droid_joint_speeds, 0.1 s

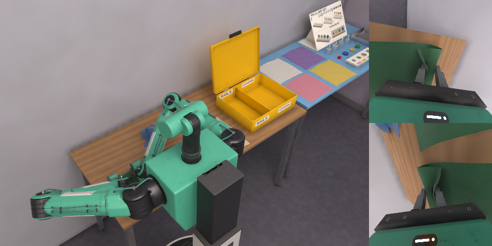R joints 90 -2 -125 114 34 -88 42, 487 64 27, 74 1 -67, -67 -1 -74, 24. L joints 77 49 -120 134 5 -79 18, 487 198 26, 75 -1 -67, 67 0 75, 24. Torso joints 615. Base. Camera -689 591 1519, 59 -44 -67, -61 -79 -1

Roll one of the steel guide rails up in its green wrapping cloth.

[0.00, 0.05, 0.09, -0.01, 0.16, 0.11, -0.10, 0.87, 0.08, 0.01, 0.06, 0.00, 0.35, 0.09, -0.07, 0.87, 0.001, 0.000, 0.000, 0.00]
